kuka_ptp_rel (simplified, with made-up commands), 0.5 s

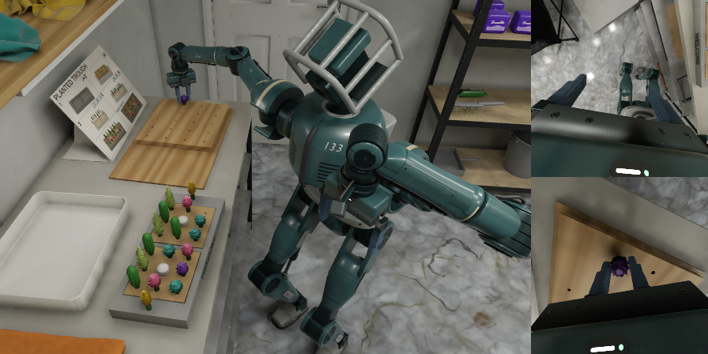R joints 82 115 -99 44 -76 81 -148, 11 -808 62, 0 -1 -100, -97 25 0, 32. L joints 139 59 -96 112 -52 113 -121, 319 260 352, 0 0 -100, 0 -100 0, 110. Torso joints 366. Base. Camera 812 531 960, -52 -54 -66, -73 68 2

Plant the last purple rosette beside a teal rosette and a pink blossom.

R: PTP_REL {A1 -8.47, A2 3.48, A3 13.91, A4 5.46, A5 -1.95, A6 6.52, A7 0.70}
R: GRIP(0.0)
L: PTP_REL {A1 0.05, A2 -0.03, A3 0.03, A4 -0.08, A5 0.05, A6 0.07, A7 -0.01}
